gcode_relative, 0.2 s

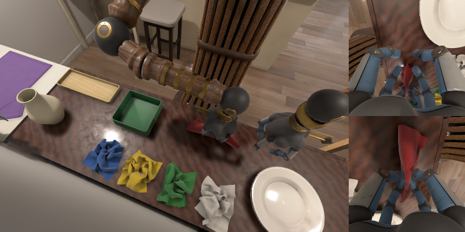R 486 74 74, -10 0 -99, -68 73 7, 8, tips 0 -14 176, 12 0 175, 1 13 175, -11 -3 175. L 485 277 129, 0 0 -100, 71 71 0, 50, tips 0 35 178, 35 0 179, 0 -35 179, -35 0 178. Base. Camera 817 0 745, -44 -15 -88, -36 93 2

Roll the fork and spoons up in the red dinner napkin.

T1 G91 G1 X0.1 Y-0.2 Z-1.1 A0.0 B0.0 C0.0 S0.0
T2 G91 G1 X0.0 Y0.0 Z0.0 A0.0 B0.0 C0.0 S49.8
